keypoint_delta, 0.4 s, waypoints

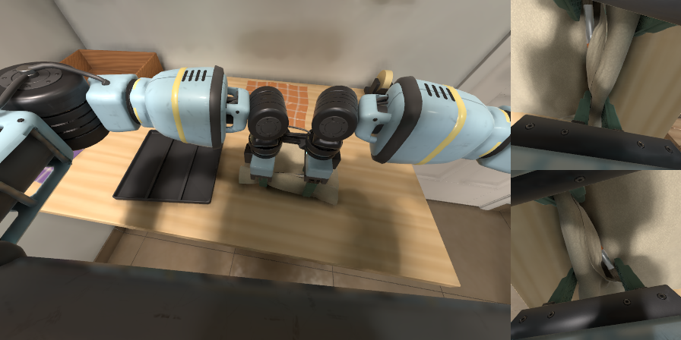R 136 406 252, 1 100 -1, 17 1 99, 66. L 23 412 261, 1 100 -1, -18 -1 -98, 19. Base. Head 5 55. Camera 428, 0 82 57, 100 0 0

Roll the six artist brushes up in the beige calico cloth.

R497509501 L500500500501501505499500496
